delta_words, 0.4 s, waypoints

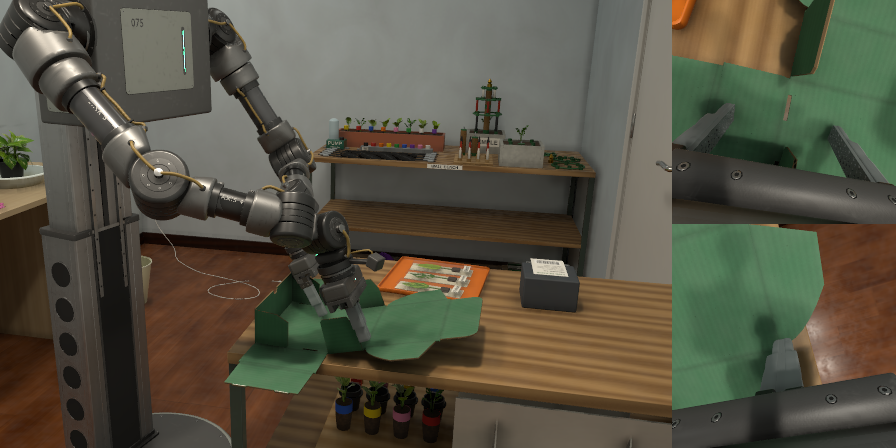R 60 537 1123, 38 92 -11, -27 0 -96, 0. L -7 572 1367, 46 88 -13, -27 0 -96, 110. Base. Camera 1350, 0 28 96, 100 -2 0

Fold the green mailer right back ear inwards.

R left 42 up 28 away 13 tipaway 0 open 1 L left 3 down 15 away 4 tipaway 0 open 1 B500500500
